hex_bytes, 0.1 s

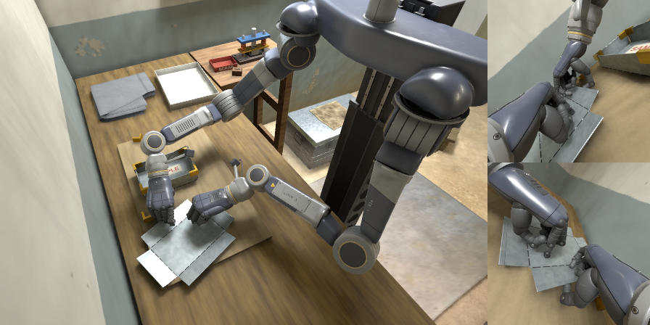R -215 745 471, 10 97 -22, 19 -24 -95, 18, tips 14 23 108, 17 68 108, 6 43 74, -9 40 66, -21 39 60. L -147 738 467, -45 88 -15, 83 47 29, 0, tips 21 -44 81, 17 -49 125, 6 -43 74, -10 -40 67, -22 -38 60. Base. Camera 761, 0 72 69, 100 0 0

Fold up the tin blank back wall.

81A8307D27A6829809F6480680C7F1800800800800800800800800800800800800800800800800800800FFF8008008008018087F1800800800800800800800800800800800800
